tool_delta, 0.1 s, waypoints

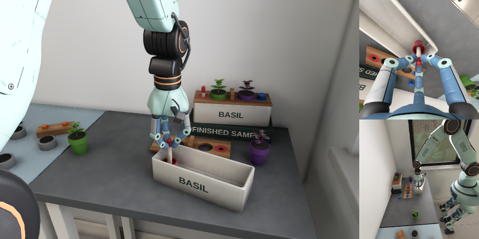R -31 358 544, -1 100 1, -97 -2 23, 9, tips 0 -13 146, 11 6 147, -11 6 147. Base. Camera 1261, -1 48 88, 100 1 0

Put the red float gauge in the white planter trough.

R500500500500500500515t500492499i508504499m493504499 B500500500
